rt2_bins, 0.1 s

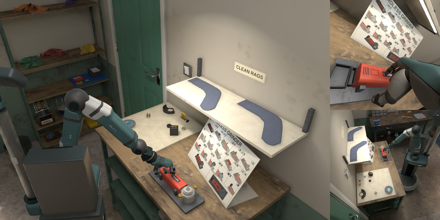R 50 -446 86, 0 -4 -100, -6 -100 4, 44, tips 15 6 124, 15 86 125, 6 43 74. Base. Camera -986 -396 1139, 84 -5 -54, -7 -100 -2

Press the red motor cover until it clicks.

0 128 128 128 128 128 128 137 128 128 128 128 128 128 128 128 128 128 128 128
